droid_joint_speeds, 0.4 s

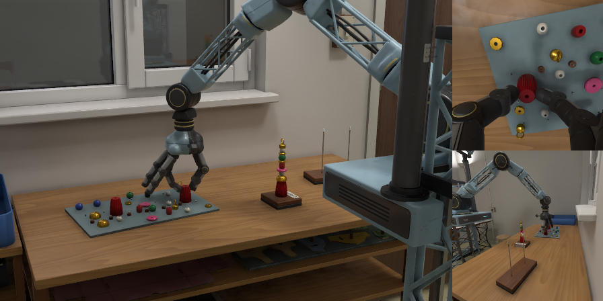R joints -17 52 18 87 -20 44 -41, 724 363 63, 0 0 -100, 11 99 0, 22, tips 0 -24 176, 30 115 165, 0 21 178, -30 117 163. Torso joints 486. Base. Camera -875 940 629, 88 -39 -26, -41 -91 0

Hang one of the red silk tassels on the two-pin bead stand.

[0.00, -0.01, 0.00, 0.01, 0.00, 0.01, 0.00, 0.95, 0.000, 0.004, -0.003, 0.000, -0.011, 0.008, 0.000, 0.000, 0.000, 0.000, -0.024, 0.016, 0.000, 0.000, 0.000, 0.000]
